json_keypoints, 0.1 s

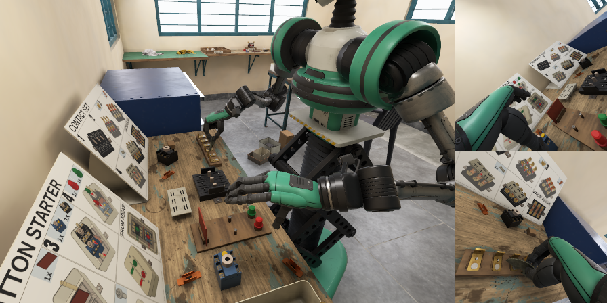R 367 -209 59, 9 -9 -99, 87 -48 12, 0, tips 14 40 123, 21 52 124, 4 52 124, -10 43 56, -22 42 51. L 424 304 157, 45 -31 -84, -69 48 -54, 96, tips 15 12 123, 21 -106 124, 4 -106 125, -13 -107 122, -28 -104 102. Base. Camera 607 627 504, -30 -81 -50, -94 33 2
{"right": {"points": [355.8, -198.6, 178.5, 357.8, -204.2, 58.3, 375.2, -213.8, 60.7], "thumb": [14.1, 39.9, 123.0], "index": [21.5, 51.6, 124.5], "middle": [4.0, 52.0, 123.6], "ring": [-10.2, 42.7, 56.0], "little": [-22.3, 42.2, 50.9]}, "left": {"points": [370.0, 340.3, 258.1, 384.0, 331.5, 125.8, 463.8, 275.6, 188.9], "thumb": [15.1, 12.0, 123.1], "index": [21.1, -105.7, 124.2], "middle": [4.0, -106.2, 125.3], "ring": [-12.5, -106.9, 121.5], "little": [-28.1, -104.4, 102.2]}, "base": [0.0, 0.0, 0.000]}

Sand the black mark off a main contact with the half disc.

{"right": {"points": [360.7, -189.5, 176.0, 362.3, -195.3, 55.8, 379.8, -204.9, 58.1], "thumb": [17.9, 60.9, 114.0], "index": [19.9, 38.5, 118.5], "middle": [4.9, 41.3, 117.5], "ring": [-10.3, 42.8, 55.8], "little": [-21.9, 42.2, 50.9]}, "left": {"points": [370.2, 340.2, 258.1, 384.2, 331.3, 125.8, 464.0, 275.5, 188.9]}, "base": [0.0, -0.1, 0.000]}
